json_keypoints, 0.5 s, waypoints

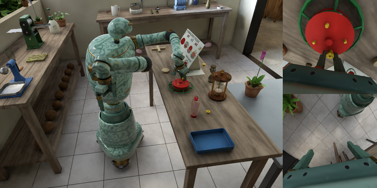R 307 -454 242, 0 0 -100, 0 100 0, 110. L 549 189 63, 18 30 -94, -85 52 0, 23. Base. Camera 807 -1085 845, -36 73 -58, 91 41 -5
{"right": {"points": [307.5, -453.5, 362.2, 307.3, -518.6, 242.2, 307.3, -388.6, 242.1]}, "left": {"points": [527.1, 153.2, 175.4, 530.1, 200.1, 62.9, 567.1, 177.3, 62.8]}, "base": [0.0, 0.0, 0.000]}

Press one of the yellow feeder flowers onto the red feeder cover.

{"right": {"points": [307.1, -453.7, 362.1, 307.0, -518.7, 242.2, 307.0, -388.7, 242.1]}, "left": {"points": [527.4, 152.6, 175.4, 540.4, 193.3, 62.8, 557.5, 182.8, 62.7]}, "base": [-0.1, 0.1, 0.000]}
